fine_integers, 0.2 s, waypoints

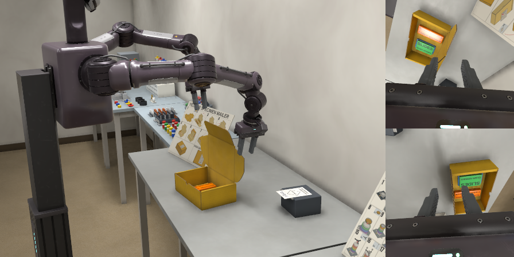R 620 -178 233, -5 26 -97, -100 0 5, 42. L 610 164 346, 1 -21 -98, 94 34 -6, 41. Base. Camera -332 -1642 813, 43 86 -27, 89 -45 -4
61990,-17843,23300,-20963,21146,3272,4151,60953,16363,34573,17159,24633,-2443,4135,0,0,0

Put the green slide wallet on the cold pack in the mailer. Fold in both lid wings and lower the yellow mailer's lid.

61944,-18001,23279,-20909,21178,3330,4151,61809,17891,31419,18688,23407,-2747,4135,-14,7,0
